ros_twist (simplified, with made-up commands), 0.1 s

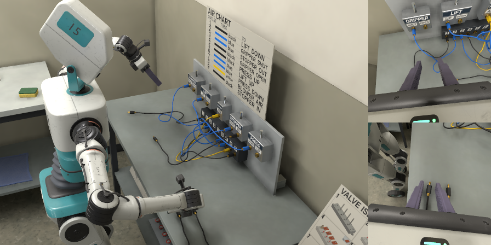R 329 -366 889, 10 66 -75, 99 -15 -1, 33. L 477 278 1116, 58 0 -82, -1 -100 0, 46. Base. Camera -124 -1472 2010, 34 78 -52, 92 -39 1

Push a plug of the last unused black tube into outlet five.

right_twist: {linear: {x: 0.002, y: -0.005, z: -0.052}, angular: {x: 0.11, y: -0.05, z: -0.03}}
right_gripper: {position: 0.022}
left_twist: {linear: {x: 0.000, y: 0.000, z: 0.000}, angular: {x: 0.00, y: 0.00, z: 0.00}}
left_gripper: {position: 0.046}
cmd_vel: {linear: {x: 0.000, y: 0.000}, angular: {z: 0.00}}
